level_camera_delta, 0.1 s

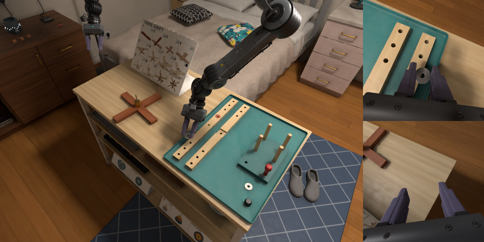R -481 640 1139, -3 79 -61, -100 0 5, 56. L 27 753 619, -27 83 -49, -88 0 47, 28. Base. Camera 825, 0 74 68, 100 0 0

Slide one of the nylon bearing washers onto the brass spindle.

R500500500 L463494540501516500472 B500500500
